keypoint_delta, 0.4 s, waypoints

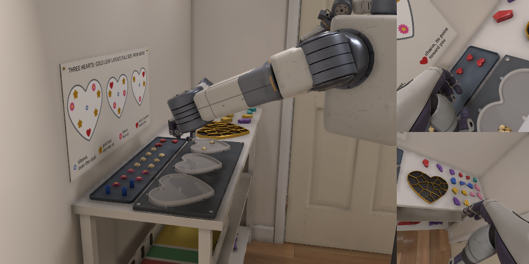R 417 160 1535, 0 100 0, -70 0 71, 96, tips 15 -12 123, 21 106 124, 4 106 125, -13 107 122, -28 104 102. L -53 423 1363, -3 100 2, 80 4 -60, 15, tips 17 -26 107, 17 -68 108, 6 -43 74, -10 -40 66, -21 -39 59. Base. Camera 456, 0 27 96, 100 0 0

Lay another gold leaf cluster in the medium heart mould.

R500500500 L401510514494499481517502510t500500500i500500500m500500500r500500500l500500500 B500500500
